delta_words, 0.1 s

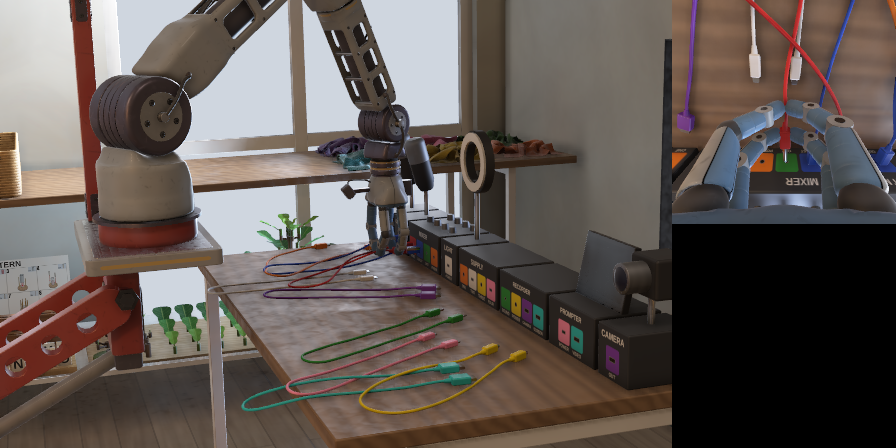R 87 477 2084, 1 100 1, -32 -1 95, 0, tips 18 -6 145, 18 9 145, -18 12 146, -18 -10 146. Base. Camera 527, -1 20 98, 100 3 0

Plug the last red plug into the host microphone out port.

R left 16 up 15 away 45 cw 1 tipleft 1t500533475i500454461m500450459r500548459 B500500500
